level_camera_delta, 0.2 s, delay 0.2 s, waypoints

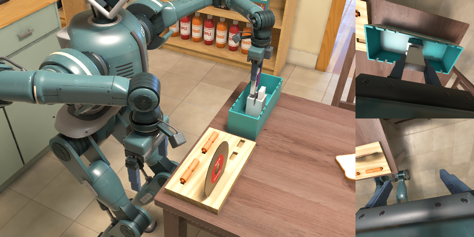R -68 630 612, 0 100 0, -46 0 -89, 110. L 279 746 1196, 0 100 0, 48 0 88, 39. Base. Camera 929, -1 62 78, 100 1 0

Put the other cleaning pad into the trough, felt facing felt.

R500500500 L500513500500500500494 B500500500
